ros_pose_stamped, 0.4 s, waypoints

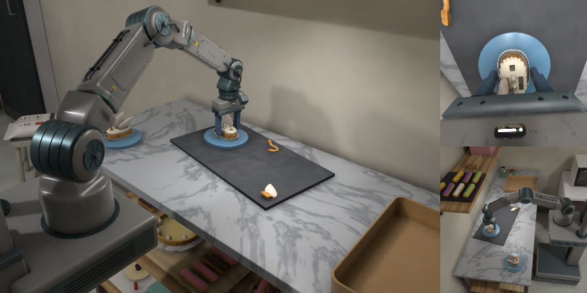R 692 107 874, 2 1 -100, -98 20 -1, 68. Base. Camera -248 -661 1454, 67 57 -47, 66 -75 2
pose: {position: {x: 0.6921, y: 0.1065, z: 0.8742}, orientation: {x: -0.631, y: 0.776, z: 0.000, w: 0.010}}
gripper: {position: 0.0675}
base: {forward: 0.0000, left: 0.0000, turn_left: 0.000}

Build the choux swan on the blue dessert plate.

pose: {position: {x: 0.6921, y: 0.1065, z: 0.8782}, orientation: {x: -0.634, y: 0.773, z: 0.001, w: 0.007}}
base: {forward: -0.0001, left: 0.0000, turn_left: 0.000}
